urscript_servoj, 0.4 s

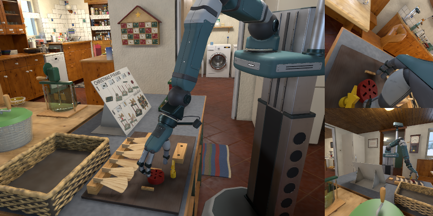R joints -31 66 93 -16 -8, 569 318 63, 5 -7 -100, 79 61 0, 66, tips 15 6 124, 21 88 126, 4 87 125. Torso joints 800. Base. Camera 630 925 479, -13 -93 -34, -99 15 -3
servoj([-0.5411, 1.1449, 1.6270, -0.2785, -0.1394])
rq_move(79)
set_thumb([0.015, 0.006, 0.124])
set_index([0.021, 0.088, 0.126])
set_middle([0.004, 0.087, 0.125])
set_torso([0.800])
set_base([0.000, 0.000, 0.0000])

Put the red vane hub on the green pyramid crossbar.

servoj([-0.5374, 1.2128, 1.5826, -0.3098, -0.1437])
rq_move(82)
set_thumb([0.015, 0.008, 0.124])
set_index([0.020, 0.087, 0.126])
set_base([0.000, 0.000, 0.0004])
